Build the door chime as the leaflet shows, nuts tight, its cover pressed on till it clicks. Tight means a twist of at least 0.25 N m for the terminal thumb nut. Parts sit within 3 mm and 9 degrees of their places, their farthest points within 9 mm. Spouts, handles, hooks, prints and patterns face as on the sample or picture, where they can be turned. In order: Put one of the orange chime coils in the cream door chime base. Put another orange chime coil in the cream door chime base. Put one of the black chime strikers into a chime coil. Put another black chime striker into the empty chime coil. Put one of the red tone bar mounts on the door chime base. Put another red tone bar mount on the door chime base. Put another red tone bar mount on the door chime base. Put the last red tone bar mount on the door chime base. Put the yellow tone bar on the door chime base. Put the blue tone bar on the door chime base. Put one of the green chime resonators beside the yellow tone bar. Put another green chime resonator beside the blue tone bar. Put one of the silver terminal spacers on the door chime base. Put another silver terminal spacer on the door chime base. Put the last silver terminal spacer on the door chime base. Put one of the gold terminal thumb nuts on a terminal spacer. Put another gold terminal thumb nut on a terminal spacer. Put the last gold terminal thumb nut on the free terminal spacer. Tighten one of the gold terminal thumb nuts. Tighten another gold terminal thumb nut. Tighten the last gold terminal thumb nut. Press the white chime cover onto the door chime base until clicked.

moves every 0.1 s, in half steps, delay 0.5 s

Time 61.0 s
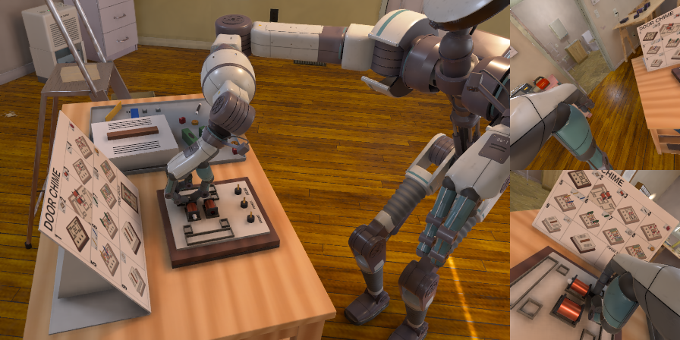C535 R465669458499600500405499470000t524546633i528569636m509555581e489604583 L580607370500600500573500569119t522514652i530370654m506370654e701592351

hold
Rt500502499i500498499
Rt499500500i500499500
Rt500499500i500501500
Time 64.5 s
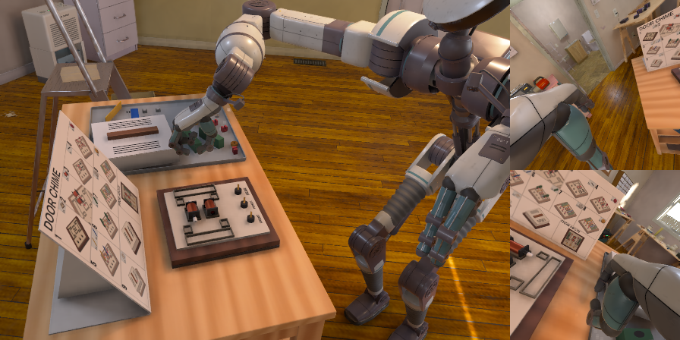C535 R463661505500600499402499482007t524539634i526577636m509555593e511601625 L580607370500600500573500569119t522514652i530370654m506370654e701593351

R495502608500508498500e583500559
R495502606500508500500
R493502606500508500500
R495506608502508500500
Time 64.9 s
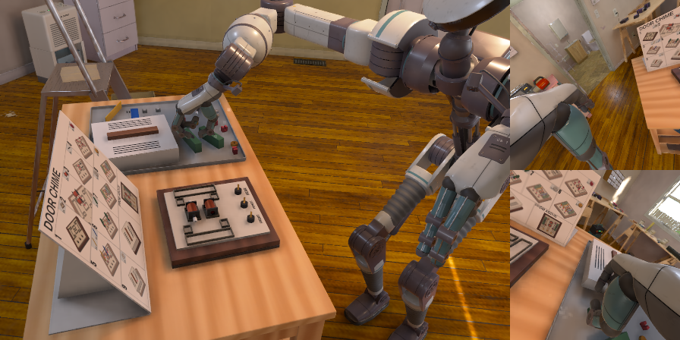C535 R461661528499600500401499487007t524539634i526577636m509555593e527600642 L580607370500600500573500569119t522514652i530370654m506370654e701593351

R493504608502506500500e576498534
R493506606502506500500e575502531
R493506608500508500500e573498527
R495508606500508500500e571494525
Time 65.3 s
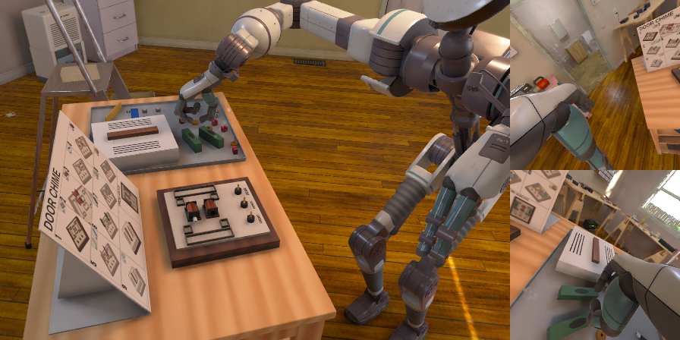C535 R460661551499600499400499493007t524539634i526577636m509555593e545599654 L580606370500600500573500569119t522514652i530370654m506370654e701592351

R495510606500508500500e566496520
R494512598500508500500e555496515
R493516590500508500500e545494512
R496524566e533500508
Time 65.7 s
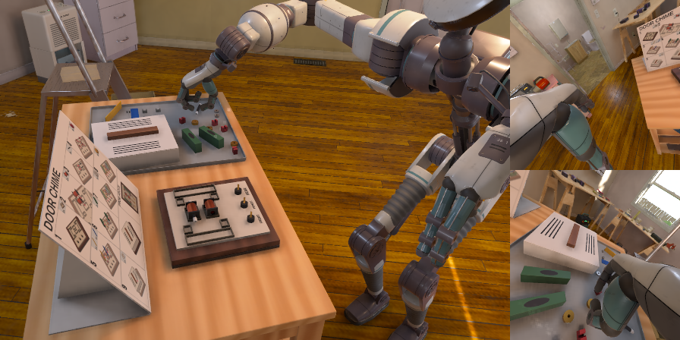C535 R459663574500600501400500498007t524539634i526577636m509555593e562598662 L580607370500600500573500569119t522514652i530370654m506370654e701592351

R499528542
R498518520502502500500
R499506506
hold
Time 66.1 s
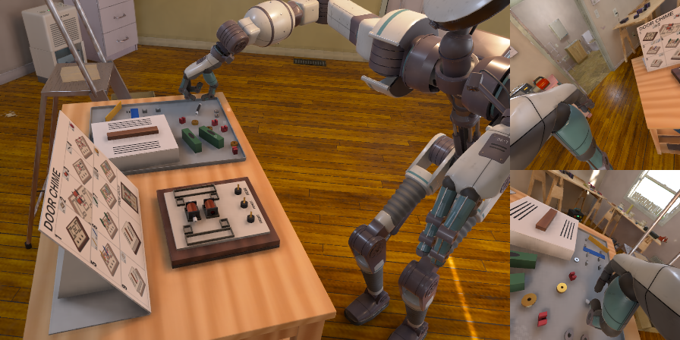C535 R458665596500600500400500504007t524539634i526577636m509555593e575597666 L580606370500600500573500569119t522514652i530370654m506370654e701592351

hold
R499510490500502502500
R500520482
R498528480500502500500
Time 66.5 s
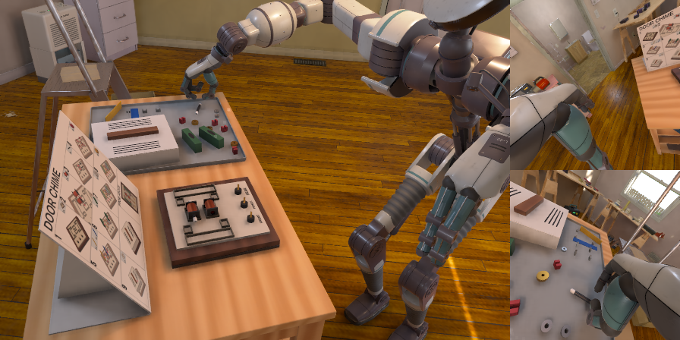C535 R457669606500600500400500506007t524539634i526577636m509555593e580597667 L580606370500600500573500569119t522514652i530370654m506370654e701592351

R498528484500502500500
R499526490
R500520496
R502516500
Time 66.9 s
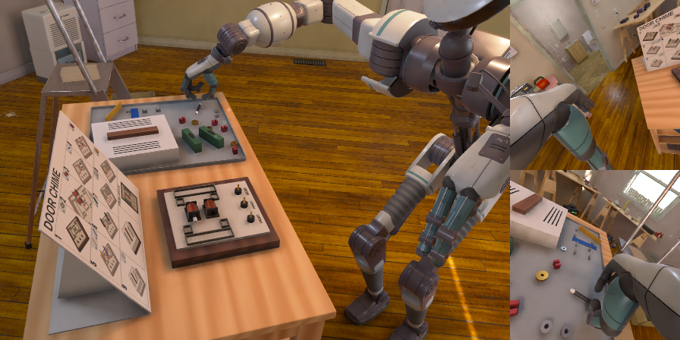C535 R457670606499600500400499507007t524539634i526577636m509555593e579597667 L580606370500600500573500569119t522514652i530370654m506370654e701592351

R500512500e498506500
R500506500e500508500
R500502500
hold
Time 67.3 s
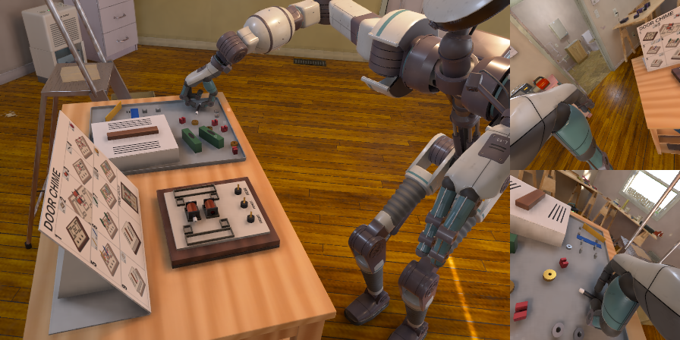C535 R457676602499600500400499508007t524539634i526577636m509555593e576597666 L580607370500600500573500569119t522514652i530370654m506370654e701592351

hold
Rt500503500i500498500
R500498500t500506500i501495500
hold
